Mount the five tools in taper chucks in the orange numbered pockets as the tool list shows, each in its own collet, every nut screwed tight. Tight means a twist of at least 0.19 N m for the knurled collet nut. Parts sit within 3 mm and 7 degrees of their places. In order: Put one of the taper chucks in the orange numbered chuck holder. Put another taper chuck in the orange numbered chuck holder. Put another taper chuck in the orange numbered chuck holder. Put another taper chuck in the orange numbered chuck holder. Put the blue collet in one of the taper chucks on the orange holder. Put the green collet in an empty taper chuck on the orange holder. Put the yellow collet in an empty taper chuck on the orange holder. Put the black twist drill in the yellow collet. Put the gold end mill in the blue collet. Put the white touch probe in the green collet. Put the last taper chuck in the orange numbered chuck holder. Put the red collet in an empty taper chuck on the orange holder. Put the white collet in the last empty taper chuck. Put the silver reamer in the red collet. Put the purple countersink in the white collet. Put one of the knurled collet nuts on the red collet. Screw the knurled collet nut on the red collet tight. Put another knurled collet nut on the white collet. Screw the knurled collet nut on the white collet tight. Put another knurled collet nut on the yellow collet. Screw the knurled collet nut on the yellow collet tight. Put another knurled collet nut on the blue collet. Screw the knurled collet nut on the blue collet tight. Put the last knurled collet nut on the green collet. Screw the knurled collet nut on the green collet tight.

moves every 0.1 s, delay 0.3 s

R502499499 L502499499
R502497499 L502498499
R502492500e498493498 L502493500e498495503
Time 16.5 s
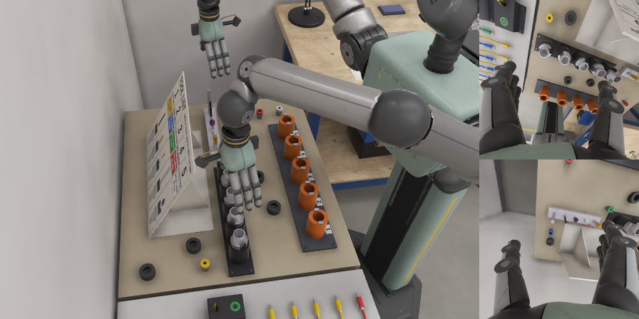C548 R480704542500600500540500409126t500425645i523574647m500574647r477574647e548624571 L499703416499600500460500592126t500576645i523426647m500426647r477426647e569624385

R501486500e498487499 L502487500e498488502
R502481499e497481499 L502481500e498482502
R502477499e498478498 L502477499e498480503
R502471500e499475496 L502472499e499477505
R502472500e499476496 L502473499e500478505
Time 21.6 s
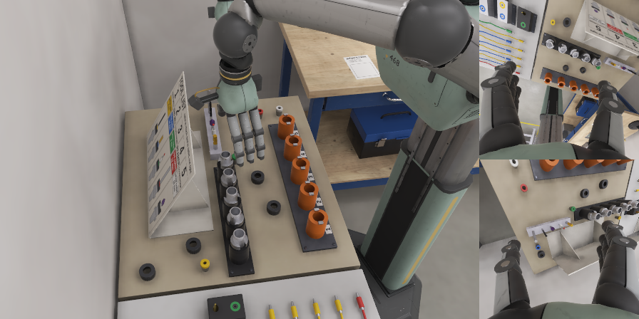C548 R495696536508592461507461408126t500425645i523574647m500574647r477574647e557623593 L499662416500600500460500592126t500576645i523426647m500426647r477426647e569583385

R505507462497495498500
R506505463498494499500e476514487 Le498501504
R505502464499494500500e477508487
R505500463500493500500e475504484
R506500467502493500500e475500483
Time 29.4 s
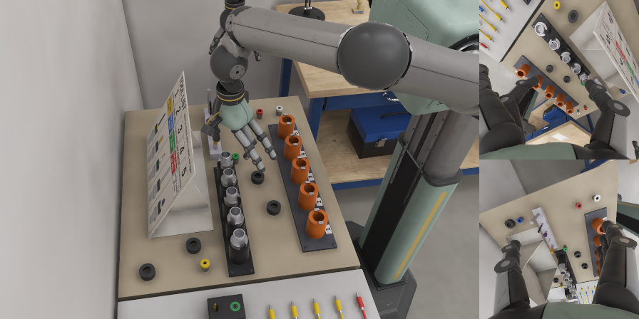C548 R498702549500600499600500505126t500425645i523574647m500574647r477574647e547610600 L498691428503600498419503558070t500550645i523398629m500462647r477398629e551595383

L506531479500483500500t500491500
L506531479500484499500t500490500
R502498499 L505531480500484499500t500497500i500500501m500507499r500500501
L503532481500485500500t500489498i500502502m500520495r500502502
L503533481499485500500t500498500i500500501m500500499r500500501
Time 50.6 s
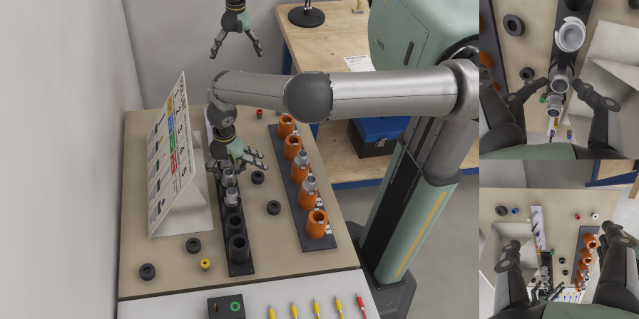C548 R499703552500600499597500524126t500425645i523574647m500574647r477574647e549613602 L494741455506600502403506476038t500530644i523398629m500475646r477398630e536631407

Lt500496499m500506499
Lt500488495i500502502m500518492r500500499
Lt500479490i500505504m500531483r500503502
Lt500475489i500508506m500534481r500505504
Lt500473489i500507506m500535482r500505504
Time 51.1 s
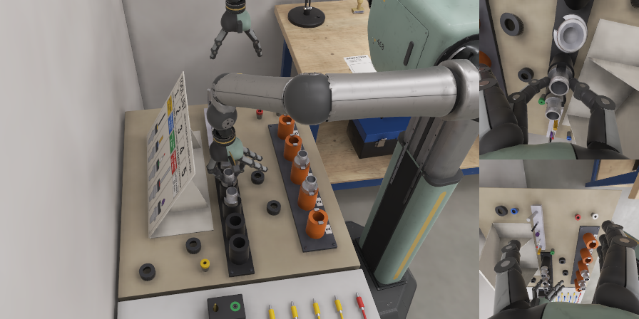C548 R499703552500600499597500524126t500425645i523574647m500574647r477574647e549613602 L494742456506600502403506476028t500524646i523398630m500479647r477400632e536632408

Lt500476491i500506505m500532485r500504503
Lt500483494i500507504m500523490r500504502
L502496500t500489497i500507504m500516495r500503502
L502487500i500504503m500516494
L502476499t500487496m500518493r500504502
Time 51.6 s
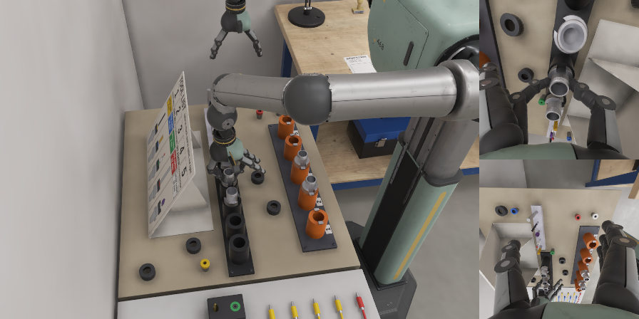C548 R499703552500600499597500524126t500425645i523574647m500574647r477574647e549613602 L494743455506600502403506476025t500523644i523406636m500481646r477409638e536632408

L502467500t500484495m500522491r500502501
L502462501t500482493i500497498m500524489r500502501
L502462500t500486495m500515494r500502501
L505464502t500488496i500497498m500512495
L508475505t500506504i500484488m500488507r500483487
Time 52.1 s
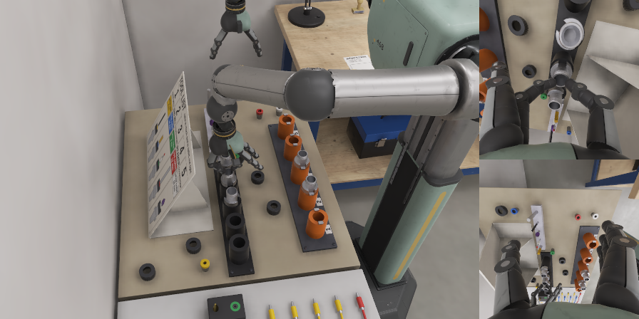C548 R499703552500600499597500524126t500425645i523574647m500574647r477574647e549613602 L494734456506600502403506476004t500515642i523413642m500493641r477414642e536627406

L507490504t500502502i500485488m500497504r500483488e501491503
Lt500505503i500489491m500489506r500485488e500496504
Li500494495m500493503
Lr500498498
L501505498t500505501m500493501
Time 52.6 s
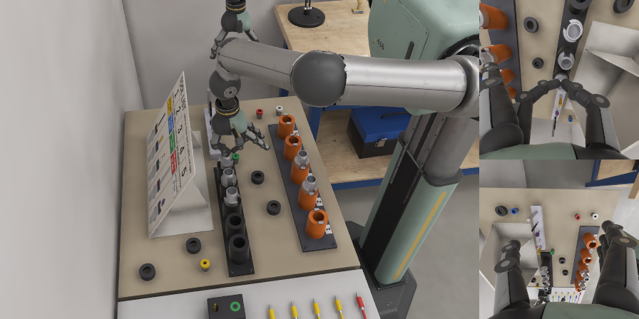C548 R499703552500600499597500524126t500425645i523574647m500574647r477574647e549613602 L496719458506600502403506476002t500513643i523403634m500493644r477404634e538617404

L499513497t500508500m500492500r500498498
L498520496t500511500m500489500r500496496
L497526495t500512500m500488500
L497523495t500512500m500488500r500496496
L499516496m500492500
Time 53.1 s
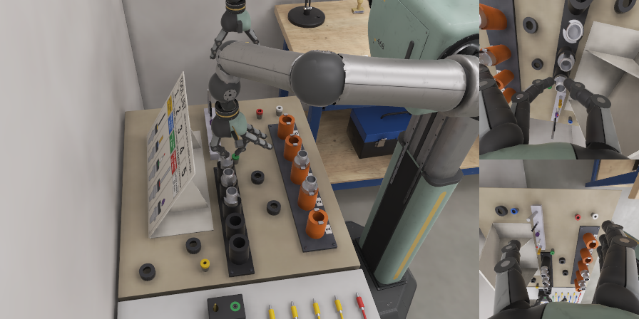C548 R499703552500600499597500524126t500425645i523574647m500574647r477574647e549613602 L496722457506600502403506476017t500518645i523397629m500483647r477400632e537618404

L500508498
L502502499
L502499499
hold
hold
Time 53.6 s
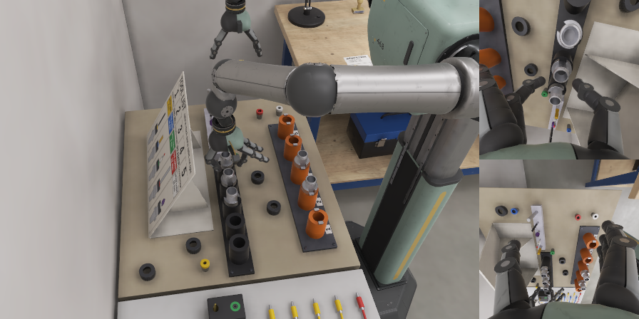C548 R499703552500600499597500524126t500425645i523574647m500574647r477574647e549613602 L494733455506600502403506476045t500532645i523397629m500469647r477401632e536625406

L501505500
L501512500t500498500m500502500
L502517499m500504499r500496497
L503518499t500490498i500503502m500515496r500499499
L502515499t500497500i500501500m500502500r500497497
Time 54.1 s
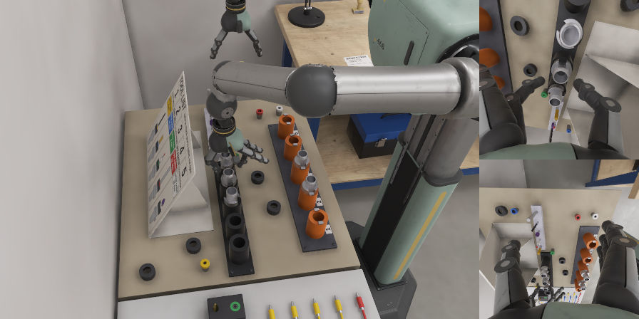C548 R499703552500600499597500524126t500425645i523574647m500574647r477574647e549613602 L494734456506600502403506476046t500533645i523397629m500469647r477401633e536626406

L502510500t500495500i500499499m500503501r500498498
Lt500495501m500502502
L501500499t500491501m500507501
Lt500499500m500508500
Lt500492497i500503503m500513495r500502502
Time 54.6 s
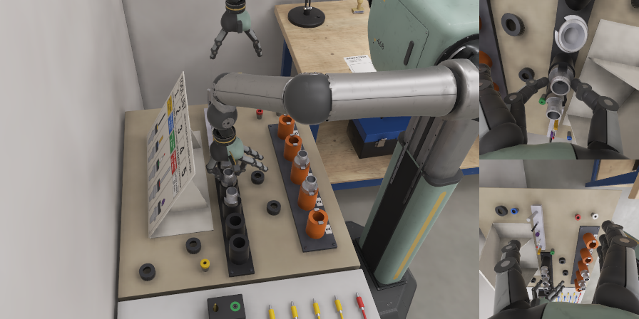C548 R499703552500600499597500524126t500425645i523574647m500574647r477574647e549613602 L494742456506600502403506476034t500527645i523398629m500476646r477398630e536632408

Lt500483492i500506505m500526487r500506505
Lt500474488i500506505m500535480
Li500506505m500533482r500506505
Lt500473489i500506505m500535481r500506505
Lt500474489i500506505r500507505
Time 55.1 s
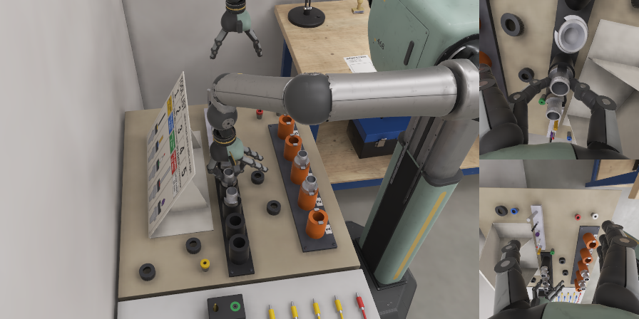C548 R499703552500600499597500524126t500425645i523574647m500574647r477574647e549613602 L494743456506600502403506476025t500524645i523400632m500481646r477401632e536632408

Li500507505r500507505
hold
Lr500505503
L502496500i500503502
L502487500
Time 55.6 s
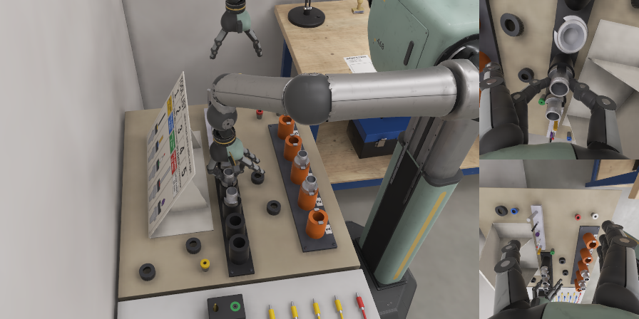C548 R499703552500600499597500524126t500425645i523574647m500574647r477574647e549613602 L494743455506600502403506476024t500523644i523409639m500481646r477410639e536632408

L501476499i500503502r500503502
L502467500
L502462500t500477490i500501500r500503501
L500459506t500483493i500499499m500525486r500501500e502475503
L504464504i500500499m500520489e503475502
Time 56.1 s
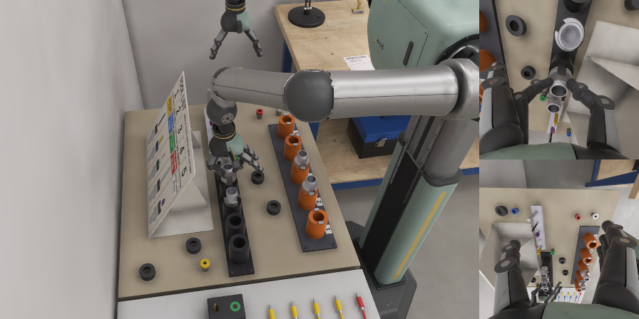C548 R498703552500600499597500524126t500425645i523574647m500574647r477574647e549613602 L494736454506600501403506475011t500517643i523413641m500488644r477415642e536629406

L512472510500501500500t500510505i500497498m500487507r500496498e503481501
L513486507t500506504i500484488m500488506r500481486e501493501
L507496501i500487491r500486491
Lt500502502i500488491r500487491
Li500494495m500498501r500493494
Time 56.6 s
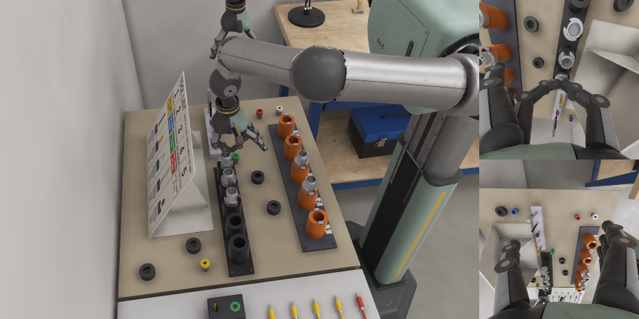C548 R499704552500600499597500524126t500425645i523574647m500574647r477574647e549613602 L497718459505600502403506477000t500512642i523413641m500495642r477415642e538616405

hold
Lt500501500m500498500r500497497
L500505498500505500500t500505500m500495500r500497498
L498513496500511500500t500508500m500492500
L497522494500517500500t500511500m500489500r500497497
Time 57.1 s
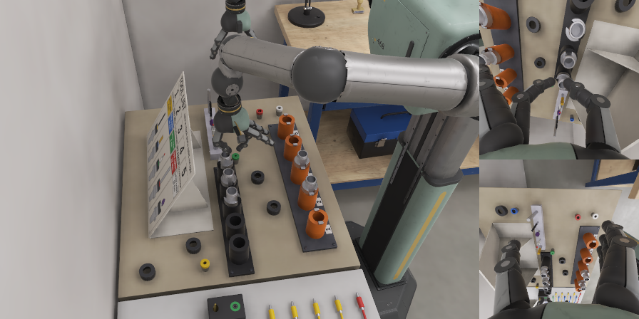C548 R499703552500600499597500524126t500425645i523574647m500574647r477574647e548613602 L498718459506600502403506477012t500516645i523398630m500486646r477401632e538616404

L495528493500522500500t500512500m500488500
L495525494500519501500t500511500m500490500r500499499
L497517496500513501500
L499508496500507501500
L502502498500503500500
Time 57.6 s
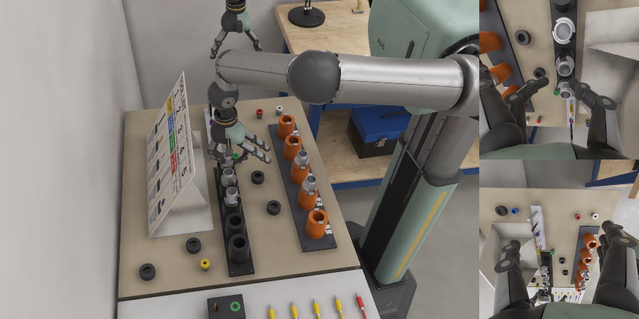C548 R499703552500600499597500524126t500425645i523574647m500574647r477574647e549613602 L495730456506600499400506507038t500528645i523397629m500472646r477398629e536621409

hold
hold
hold
L501506499
L501514499t500498500m500501500
L501519499m500503500
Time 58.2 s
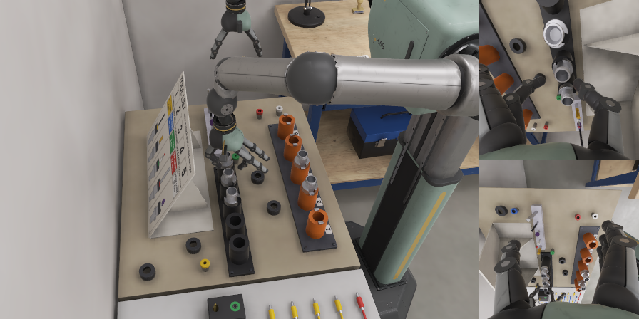C548 R499703552500600499597500524126t500425645i523574647m500574647r477574647e549613602 L494732455506600499401506514046t500533645i523397629m500470646r477397629e536622410

L501520499t500490498i500504503m500514497r500504504
L502517499t500497500i500500499m500502500r500500501
L502511499t500495500i500499499m500503500
Lt500501501m500502502
L502500500m500507501r500499499
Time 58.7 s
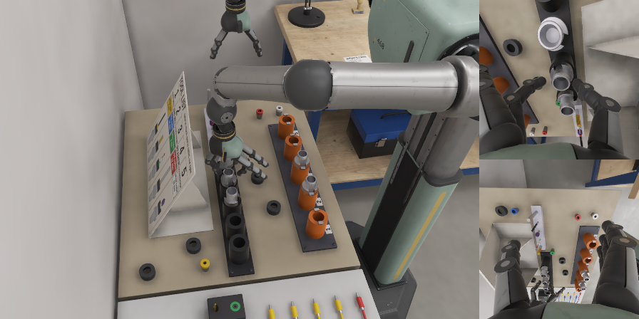C548 R499703552500600499597500524126t500425645i523574647m500574647r477574647e549613602 L494741455506600499401506514035t500528644i523399631m500476645r477398630e535629411

Lm500510500
Lt500490498i500503503m500511496r500500499
Lt500480494i500506505m500522489r500503502
Lt500472489i500506505m500532481r500505504
Lt500474489i500506505r500506505
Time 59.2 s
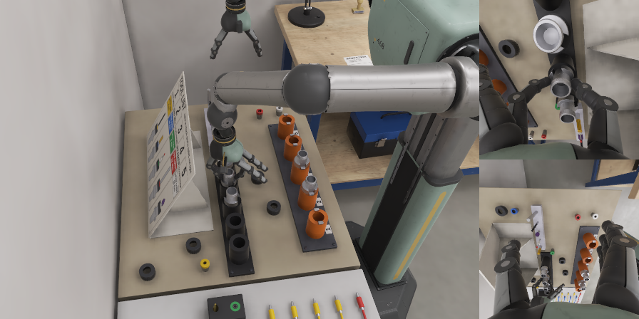C548 R499703552500600499597500524126t500425645i523574647m500574647r477574647e549613602 L494743455506600499401506514030t500528645i523397629m500481647r477399631e535630412

Lt500473489i500506505m500535481r500504503
Lt500479493i500506505m500528487r500504503
Lt500484495i500507505m500521491
Lt500481494i500507504m500525489
Lt500478492i500504502m500529486
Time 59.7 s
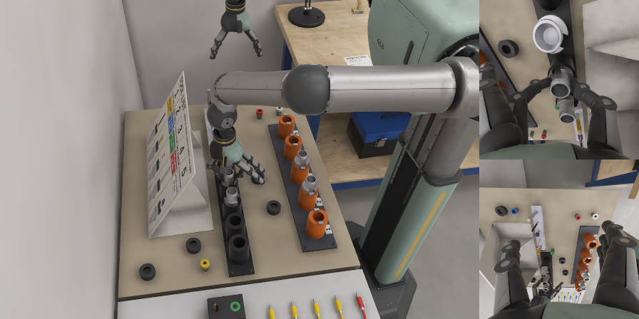C548 R499704552500600499597500524126t500425645i523574647m500574647r477574647e549613602 L494744455506600499401506514025t500524644i523404635m500482646r477408638e535630412

Lt500474490i500504503m500534482
L502497500t500473489i500506503m500535480
L502495500i500506503r500501500
L502494499i500501500
L502493499i500502501
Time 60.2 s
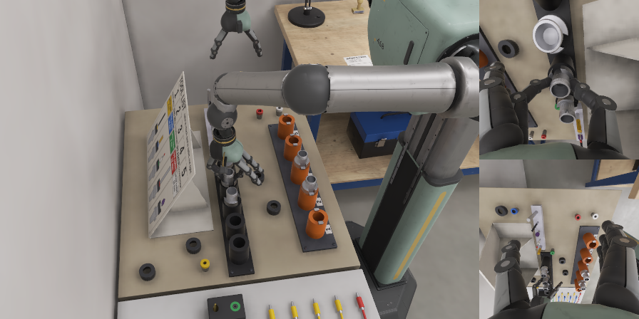C548 R499703552500600499597500524126t500425645i523574647m500574647r477574647e549613602 L494744455506600499401506514025t500524644i523412641m500482646r477411640e535630412

Li500504502r500504502
Li500504502r500506503
L501496499
Li500502500r500505503
Lr500505502
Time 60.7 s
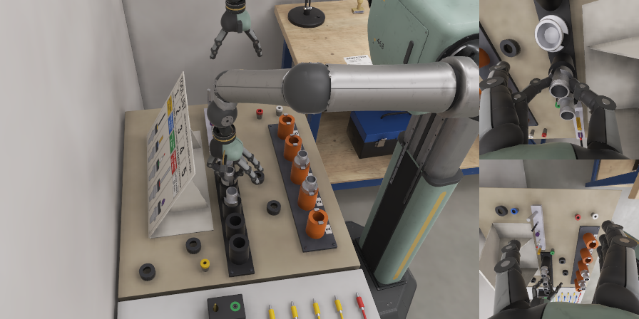C548 R499703552500600499597500524126t500425645i523574647m500574647r477574647e549613602 L494742456506600499401506514024t500523644i523419644m500482646r477414641e535629411

L502501499
L502505499t500481493m500528487r500501500
Lt500493498m500510497r500498499
Lt500501500m500500501r500497499
Lm500499500
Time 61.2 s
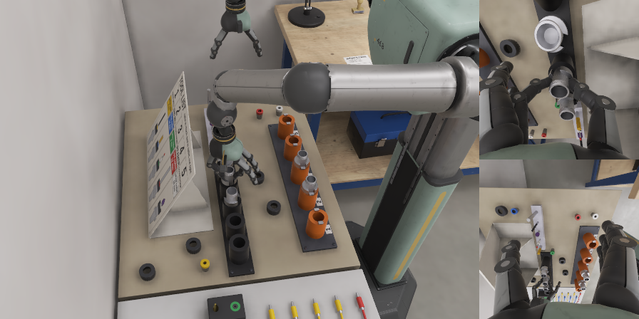C548 R499703552500600499597500524126t500425645i523574647m500574647r477574647e549613602 L494742455506600499401506514023t500523644i523422645m500482646r477422645e535629411

Lt500501500
Lm500500499
L502500500t500502499m500498499
Lt500504500i500492497m500493500r500493496
Lt500505500i500485492m500492500r500487492
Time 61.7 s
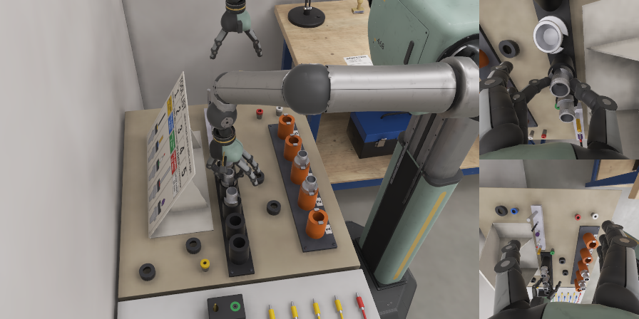C548 R499703552500600499597500524126t500425645i523574647m500574647r477574647e549613602 L494743455506600499401506514029t500526645i523422645m500480647r477419644e535630412

Li500486492m500494500r500487492
Lt500501500i500487491m500498500r500487491
Lt500499500i500489492r500490492
L501499499500498500500i500491494r500493494
L501499499500492500500i500494495r500496496
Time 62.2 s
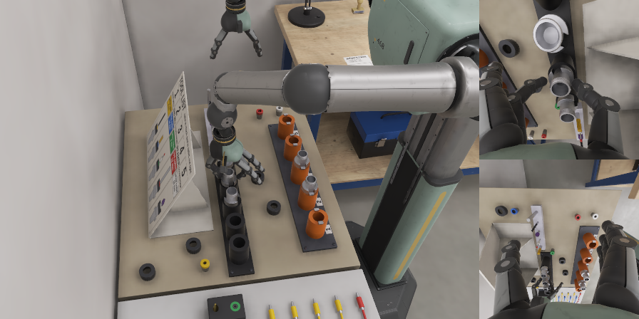C548 R499703552500600499597500524126t500425645i523574647m500574647r477574647e549613602 L494743456506600499401506514040t500530645i523409638m500473646r477407637e535630412

L502499499500485501500
L502499498500483501500i500498498
L502499499500486500500r500499499
L501499499500492500500i500496496
Li500496496
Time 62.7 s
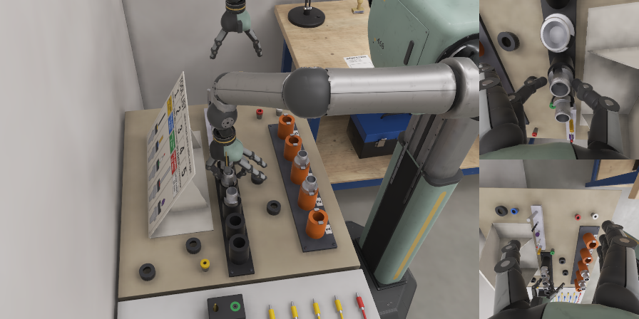C548 R499703552500600499597500524126t500425645i523574647m500574647r477574647e549613602 L494743456506600500400506499039t500529645i523401632m500473646r477398630e535631410

hold
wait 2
L502499499
L503499498
hold
hold
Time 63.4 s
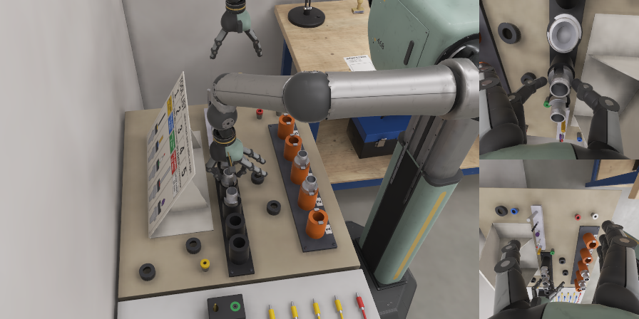C548 R499703552500600499597500524126t500425645i523574647m500574647r477574647e549613602 L494743455506600500401506488039t500529645i523400632m500473646r477398629e536632409

hold
L501500500501498500500t500497500i500497498m500503500
L501501501501497500500t500493500m500506500
L501501500500498500500t500490500m500509500
L502500499t500488500m500511500
Lt500496498i500501501m500506498r500500501
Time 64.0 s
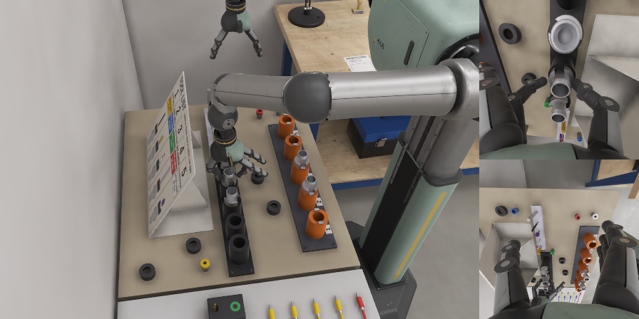C548 R499703552500600499597500524126t500425645i523574647m500574647r477574647e549613602 L494743455506600501401506488038t500529645i523400631m500473646r477398629e536632408

Lt500487495i500505504m500519492r500502502
Lt500478490i500506505m500532483r500506505
Lt500476489i500506505m500532482r500506505
Lt500473488i500506505m500535481r500506505
Li500506505m500534482r500506505
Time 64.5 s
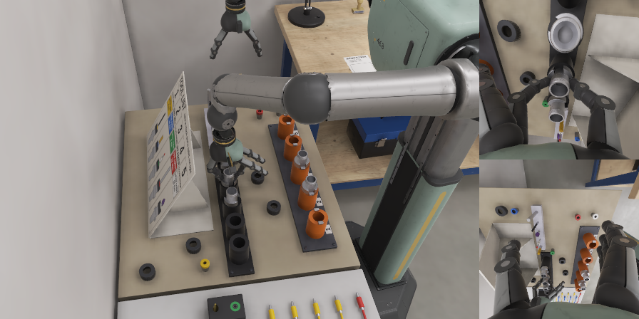C548 R499704552500600499597500524126t500425645i523574647m500574647r477574647e549613602 L494743456506600501401506486026t500524645i523399630m500481646r477398629e536633408

Lt500474489i500507505r500507505
Li500506504r500507505
L503497499i500503502r500507504
L503488499i500503502r500507504
L503476500i500504502r500507504
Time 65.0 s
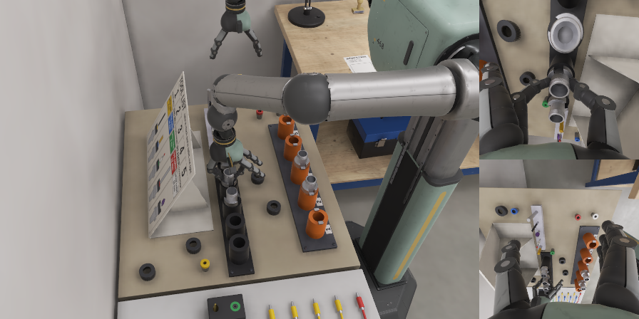C548 R499703552500600499597500524126t500425645i523574647m500574647r477574647e549613602 L494744456505600501401506486024t500523644i523408638m500481645r477407637e536633408

L502466500i500503502r500507504e501477498
L502460500e502474498
L502459500i500502501m500535481r500504502e503474497
L504462502i500501500
L513470509500502499500
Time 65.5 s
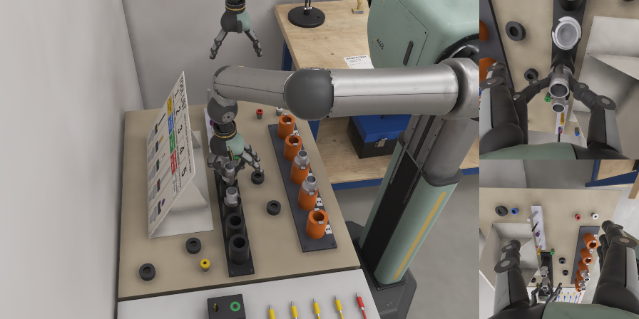C548 R499704552500600499597500524126t500425645i523574647m500574647r477574647e549613602 L494735456506600501401506486024t500523644i523414642m500481645r477417643e536627407

L524479519500503499500i500502501r500502500
L535487528500504500500i500504502
L543493535500506500500
L547496537500506500500
L547498537500506500500
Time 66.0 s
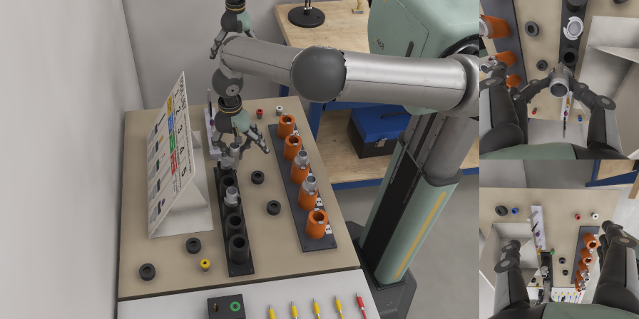C548 R498703552500600499597500524126t500425645i523574647m500574647r477574647e549613602 L500718460506600501401507488024t500523644i523416642m500481645r477421645e538615405

L547500537500506500500i500502501e498503525
L546502537500506499500e499502530
L545503536500505499500
L541504532500505500500
L535505527501505500500
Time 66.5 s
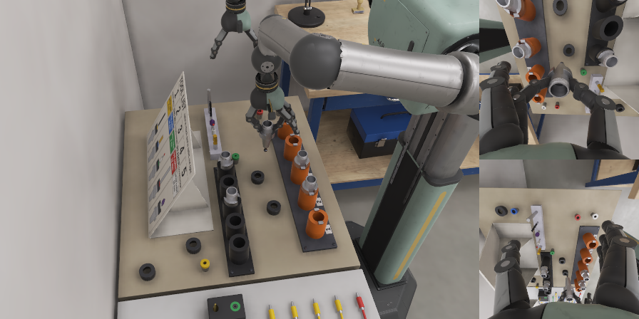C548 R499703552500600499597500524126t500425645i523574647m500574647r477574647e548613602 L527718483506600500400506500024t500523644i523420644m500481645r477422645e537615418

L526505520501503500500
L517508511500502500500
L509511505
L504507501
hold
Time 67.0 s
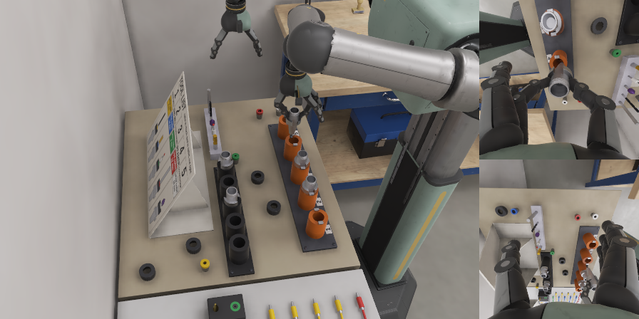C548 R499703552500600499597500524126t500425645i523574647m500574647r477574647e548613602 L545721498507600500401507508024t500523644i523421645m500481645r477422645e537620431

hold
hold
hold
L501504500
L500511500500501500500
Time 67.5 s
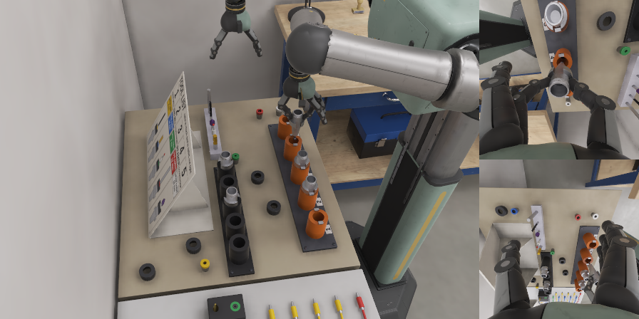C548 R499703552500600499597500524126t500425645i523574647m500574647r477574647e548613602 L546724499507600499401507509024t500523644i523421645m500481645r477422645e537621432

L500517499500501499500
L500521499500501499500
L501522499
L501521499e500519503
L502520499e499523502
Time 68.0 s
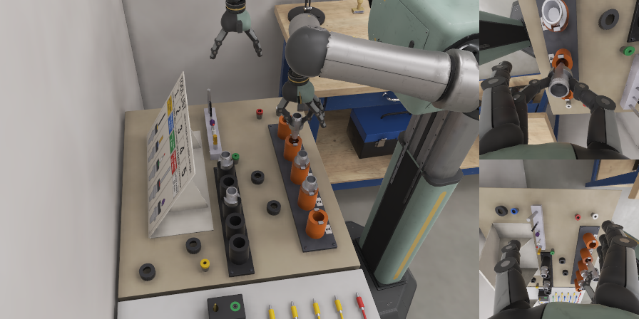C548 R499703552500600499597500524126t500425645i523574647m500574647r477574647e548613602 L546729499507600499401507510024t500523644i523421645m500481645r477422645e537624433

L502516499e500518502
L501511498e500512502
L502507499e500507503
hold
L502499500
